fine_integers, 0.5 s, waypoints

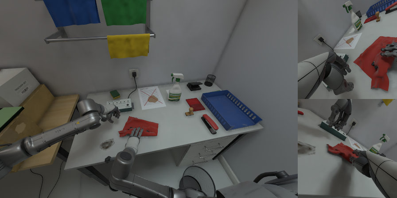R 440 20 732, 18 -8 -98, 91 -37 20, 39, tips 30 105 101, 29 155 104, 5 166 110, -19 157 105. L 614 121 816, 0 -1 -100, -77 63 0, 30, tips 15 -27 134, 25 -73 135, 7 -74 135, -11 -74 131. Base. Head -11 43. Camera 136 -15 1411, 72 -15 -68, -20 -98 0
43967,1972,73222,24623,16650,1625,3933,3049,10479,10084,2854,15478,10419,450,16585,10999,-1897,15652,10532,61434,12126,81568,13441,-28362,84,3000,1476,-2748,13418,2537,-7326,13529,663,-7410,13519,-1118,-7425,13148,0,0,0,-1999,7493

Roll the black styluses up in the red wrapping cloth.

42723,2424,72135,24630,16664,1601,3943,2997,10481,10086,2847,15481,10415,471,16609,11003,-1955,15596,10555,61428,12135,81548,13458,-28397,-19,3034,1458,-2748,13417,2512,-7324,13513,664,-7418,13518,-1117,-7430,13145,-3,2,1,-2005,7491
